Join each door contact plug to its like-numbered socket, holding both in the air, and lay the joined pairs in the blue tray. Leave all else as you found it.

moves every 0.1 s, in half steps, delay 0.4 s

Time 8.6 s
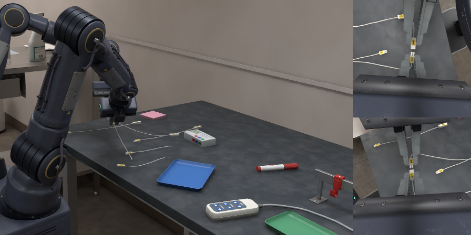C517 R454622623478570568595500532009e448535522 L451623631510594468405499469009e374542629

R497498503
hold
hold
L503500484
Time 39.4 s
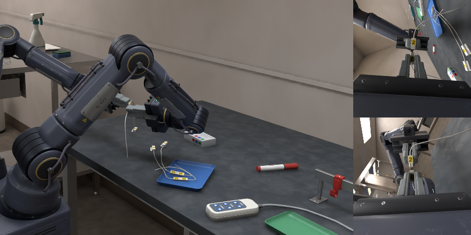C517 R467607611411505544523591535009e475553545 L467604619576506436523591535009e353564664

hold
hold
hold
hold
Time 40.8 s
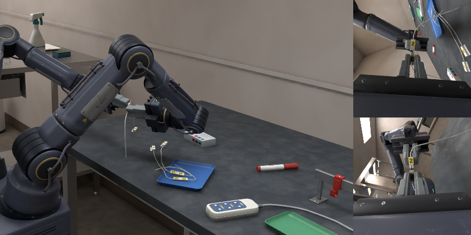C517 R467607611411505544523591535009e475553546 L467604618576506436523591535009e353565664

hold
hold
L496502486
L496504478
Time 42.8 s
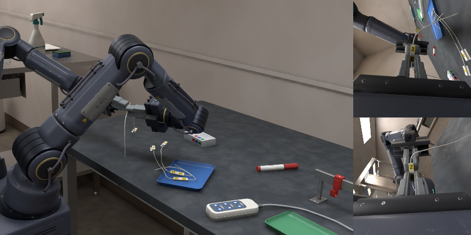C517 R467607611411505545523591535009e475552545 L467605615576506435523591535009e353566665

hold
L499500501
L499500499501498499510
hold
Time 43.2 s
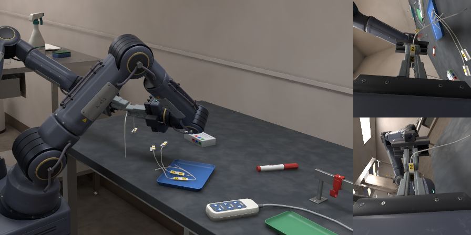C517 R467607611411505545523591535009e475552545 L467605615576506435523591535009e354566665

L497500500500500500500
hold
hold
L499498499
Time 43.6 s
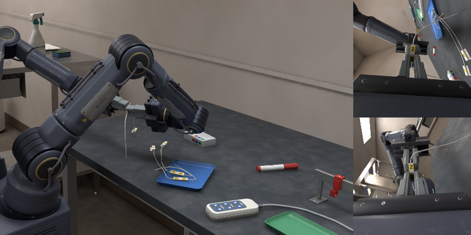C517 R467607611411505545523591535009e475552545 L467605615576505436523591535009e353566665

R501500496499500499500 L496496502
R520506478498500493500 L483492522
R541510461498500485500 L467488545
R545516460495502476500 L450484558
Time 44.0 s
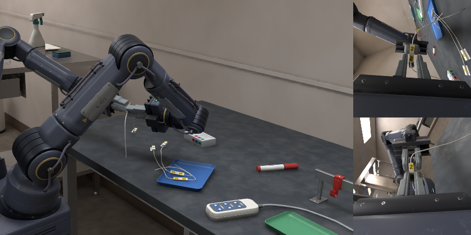C517 R467607611411505544523591536009e475552545 L467605615576506436523591535019e353566665

R542520463493502469500 L439480561
R538522464494500465500 L436482555
R538524467493500464500 L439484547
R538522470491502462500 L448486534
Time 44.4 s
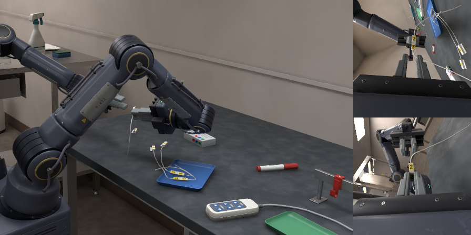C517 R473609605411513545530589534009e475552544 L462604622577506436523591535019e349564664

R538522470491502462500 L459488525
R540520468493502464500 L476492511
R540520468493502464500
R541520467493502464500
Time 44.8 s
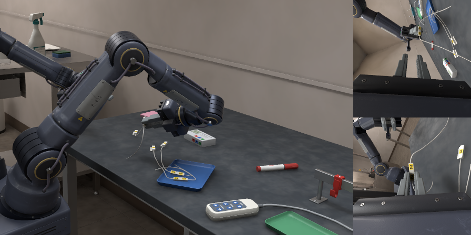C517 R482614598419538544553580529009e473550540 L449600634577506436523591536019e338558660

R541520467493502464500
R541520467493502464500
R541518467493502464500
R542518468493502464500
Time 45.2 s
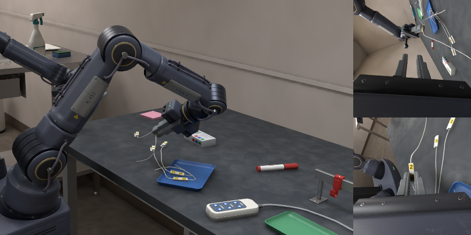C517 R491619591434562542574563523009e468546537 L445599636576506436523591535019e334556657

R542518468491502465500
R542518468491502465500
R544518467491502462500
R545518465491502462500
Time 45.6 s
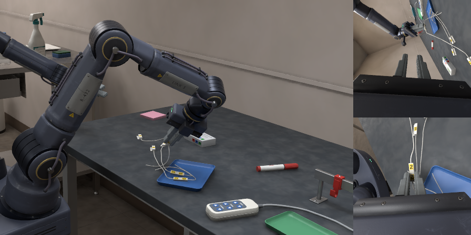C517 R501623584454580539589542519009e464543533 L445599636576506436523591535019e334556657

R545522465493502466500
R541538467494502473500
R535552470496502480500
R526548478
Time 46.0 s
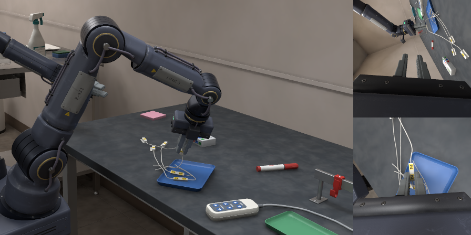C517 R511628577478591534597517516009e459540529 L445599636576506436523591535019e334556657

R513532485500500497510
R507516493
hold
hold
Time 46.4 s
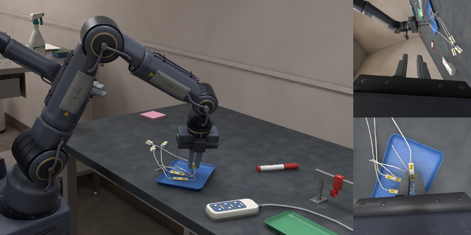C517 R520637570495595531599500514009e459540529 L445599636576506436523591535019e334557657

hold
hold
hold
hold
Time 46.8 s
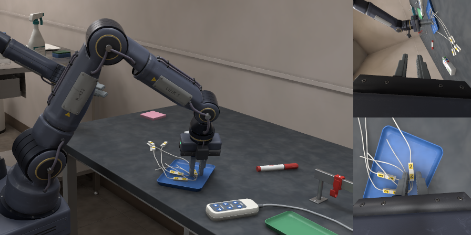C517 R521640569496595531599500515020e462542530 L445599636576506436523591535019e334556657

R496468496
R492434488
R487418472
R485418457
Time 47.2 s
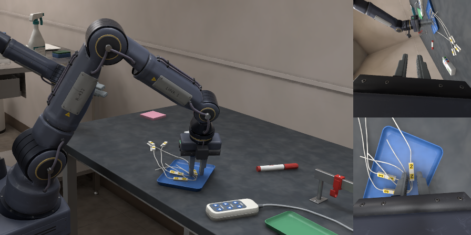C517 R521640569496595531599500515019e462542530 L445599636576506436523591535019e334556657

R483422447
R482434443
R485448451
R490462464
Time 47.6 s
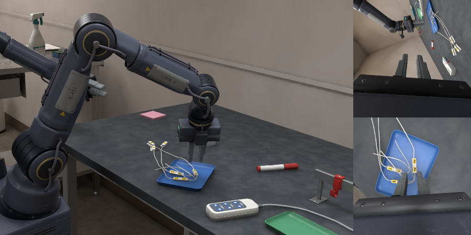C517 R519627565496595531599500515019e456539525 L445599636576505436523591535019e334556657

R493480480
hold
R499498499
hold
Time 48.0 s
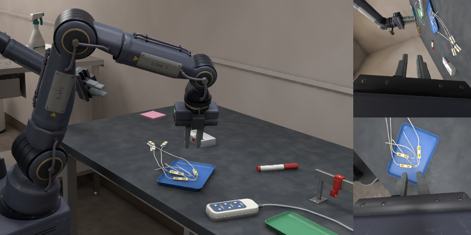C517 R516613554496595531599499515019e447536516 L445599636576505436523591535019e334557657

hold
hold
hold
hold
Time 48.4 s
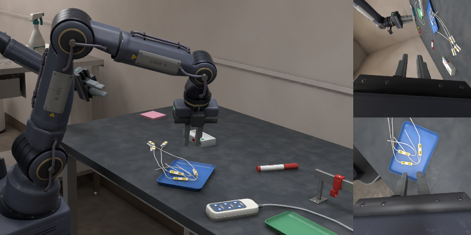C517 R516612553496595531599500515019e445536515 L445599636576506436523591535019e334557657

hold
hold
hold
hold
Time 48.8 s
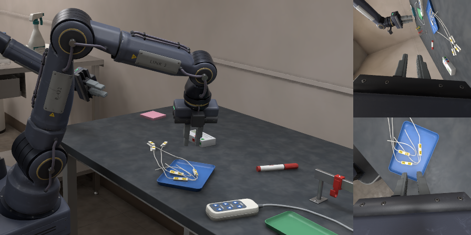C517 R516612553496595531599500515019e445536515 L445599636576506436523591535019e334557657

hold
hold
hold
hold
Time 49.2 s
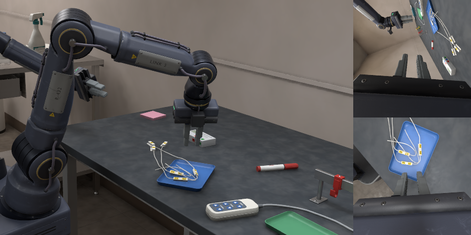C517 R516612553496595531599500515019e445536515 L445599636576506436523591535019e334557657

hold
hold
hold
hold
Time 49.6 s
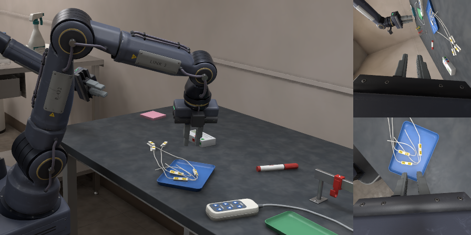C517 R516612553496595531599500515019e445536515 L445599636576506436523591535019e334557657

hold
hold
hold
hold
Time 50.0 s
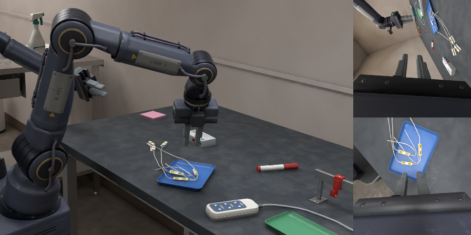C517 R516612553496595531599500515019e445536515 L445599636576506436523591535019e334557657

done
